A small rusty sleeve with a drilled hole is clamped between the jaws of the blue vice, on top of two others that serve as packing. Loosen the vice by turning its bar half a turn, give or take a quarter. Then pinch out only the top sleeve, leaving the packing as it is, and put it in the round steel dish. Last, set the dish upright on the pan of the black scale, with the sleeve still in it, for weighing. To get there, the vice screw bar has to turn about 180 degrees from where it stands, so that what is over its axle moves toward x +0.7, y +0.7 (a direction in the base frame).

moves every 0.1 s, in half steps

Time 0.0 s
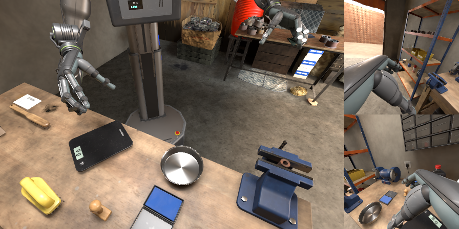C545 R444582353567567468474480405114t518487647i525624648m505625649r485625645l467623622e372615435 L610571426471567432417518553114t518513647i525376648m505376649r485375645l467377622e626538560

R497498501 L497496503
Lm500502500
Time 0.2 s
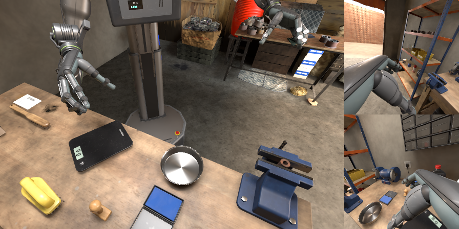C545 R444582353567567468474480405114t518487647i525624648m505625649r485625645l467623622e372615435 L610571426471567432417517553114t518513647i525376648m505376649r485375645l467377622e626537560

Li498500500m500523498r500513501l500503501
Li495500500m500552482r500549492l502526508
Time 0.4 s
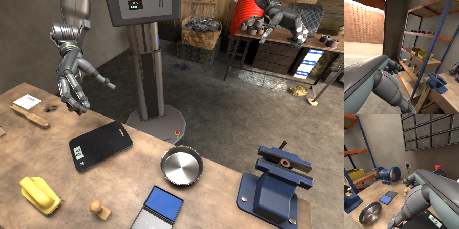C545 R444582353567567468474480405114t518487647i525624648m505625649r485625645l467623622e372615435 L610571426471567432417517553114t518513647i525376648m505383649r485378645l467378623e626537560

Li494500499m502563454r502569465l507563495
Lm503544450r503557438l509570461
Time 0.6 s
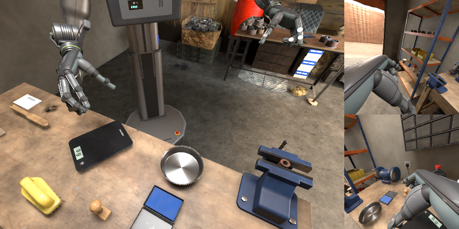C545 R444582353567567468474480405114t518487647i525624648m505625649r485625645l467623622e372615435 L610571426471567432417517553091t518513647i520377648m505431627r485427633l469411630e626537560

Lm502517466r503525446l506544446
Lm501504487l501511459
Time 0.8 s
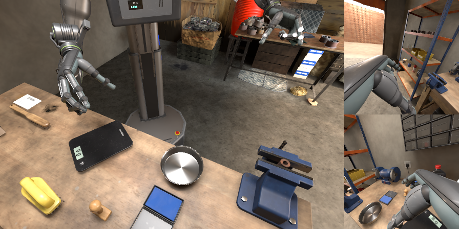C545 R444582353567567468474480405114t518487647i525624648m505625649r485625645l467623622e372615435 L610571426471567432417517553083t518513647i519376647m507448595r488453582l475456582e626537560

L497498501i499500500m500501493l500499485
Lm500500495l500498495
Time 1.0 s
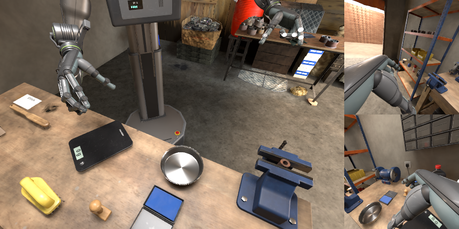C545 R444582353567567468474480405114t518487647i525624648m505625649r485625645l467623622e372615435 L610571426471567432417517553083t518513647i518376647m507448592r488452579l474455574e626537560

Ll501499497
hold
hold
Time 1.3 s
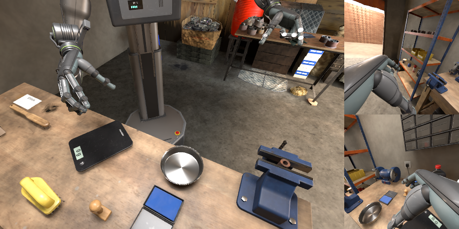C545 R444582353567567468474480405114t518487647i525624648m505625649r485625645l467623622e372615435 L610571426471567432417517553083t518513647i518376647m507448589r488453579l475454572e626538560

L495502494499502497500t500498501i500507502l500500499
L493510483499504497500t500495501i500511502
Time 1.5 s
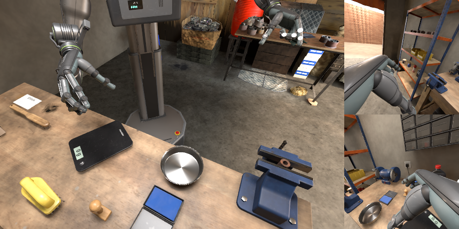C545 R444582353567567468474480405114t518487647i525624648m505625649r485625645l467623622e372615435 L610571425471567432417518553080t518512647i518380649m507448589r488453579l475454571e626539559

L487520467499506496500t500492501i500513501
L483528453498510493500t500490501i500511500
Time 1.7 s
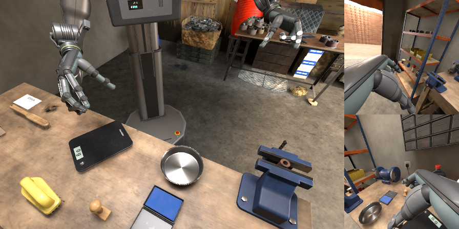C545 R444582353567567468474480405114t518487647i525624648m505625649r485625645l467623622e372615435 L610573423471567432418519554073t518509648i518388649m507448589r488453579l474454571e625548557

L477536439498512493500t500491501i500503500
L474542429497514491500t500494500i500503500
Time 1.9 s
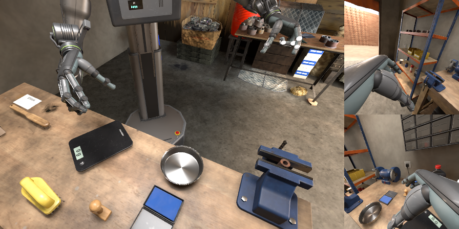C545 R444582353567567468474480405114t518487647i525624648m505625649r485625645l467623622e372615435 L608577416469568433421521558062t518500650i518392649m507448589r488453579l474454571e622562552

L471546424497514491500i500503500
L469552417497516489500t500498498
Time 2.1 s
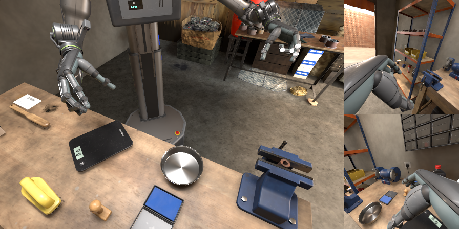C545 R444582352567567468474480405114t518487647i525624648m505625649r485625645l467623622e372615435 L605582409468568434425524561060t518499648i518394649m507448589r488453579l474454571e617576544

L468556408497518489500
L465564397495520488500t500496500
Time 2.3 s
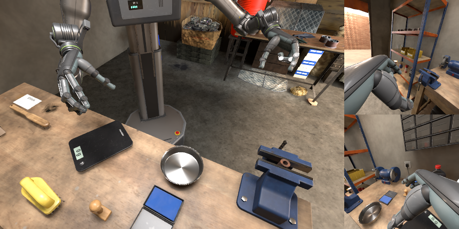C545 R444582353567567468474480405114t518487647i525624648m505625649r485625645l467623622e372615435 L602587401467569435429527565058t518497648i518395649m507448589r488453579l474454571e610588535

L463568388496520486500t500497500i500504500m500500499r500500499
L463572384496522486500t500490500i501511500m500500497r500499497l501500498
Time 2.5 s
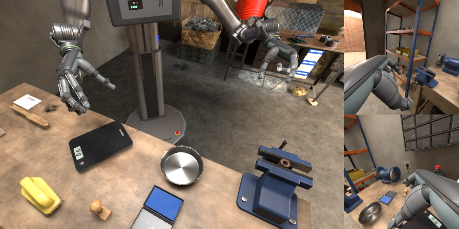C545 R444582353567567468474480405114t518487647i525624648m505625649r485625645l467623622e372615435 L600592393465569436434530568055t518495648i518396649m507448589r488453579l474454571e602599525

L461572381496522484500t500498500i500499500m500501500r500499500l501500500
L461574383496522484500m500500501r500500501
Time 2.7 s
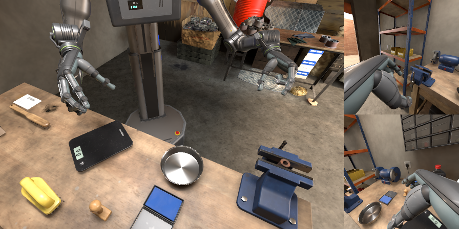C545 R444582352567567468474480405114t518487647i525624648m505625649r485625645l467623622e372615435 L596599383464570438440533573047t518490648i518402649m507448587r488452577l475454570e594605514

L462572386494520486500l500500501
L466568393496520486500
